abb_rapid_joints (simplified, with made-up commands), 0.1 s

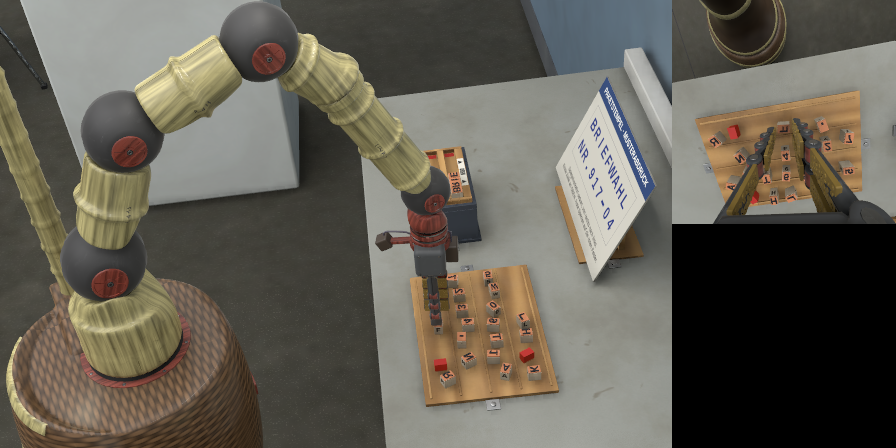R joints 5 22 37 94 0 27 25, 555 -48 57, 0 0 -100, 50 87 0, 26. Torso joints 279. Camera 6 -1232 1385, 24 73 -64, 90 -41 -13
MoveAbsJ [5.3,22.2,37.3,93.6,-0.1,26.8,24.8], v10, fine, tool0;
g_MoveTo 26.1;
Set_torso [278.6];

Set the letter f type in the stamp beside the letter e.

MoveAbsJ [5.3,23.3,37.9,93.1,-0.3,25.1,24.6], v100, fine, tool0;
